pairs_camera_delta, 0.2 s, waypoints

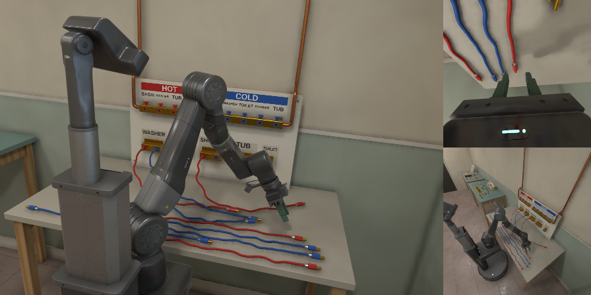R 235 250 1240, 43 88 20, 21 -32 92, 36. Base. Camera 1531, 6 -94 -34

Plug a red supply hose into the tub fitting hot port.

position x=+13 y=+18 z=+0 rotation rx=-0.1 ry=+1.1 rz=-0.1 | base forward=+0 left=+0 turn_left=+0.0
